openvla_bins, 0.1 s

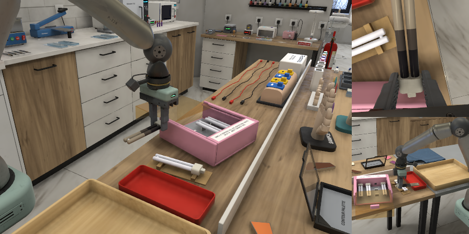R -50 21 825, -1 90 44, -75 -30 59, 32. Camera 1283, 3 -91 -42

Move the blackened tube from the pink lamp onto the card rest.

124 143 135 128 128 128 3
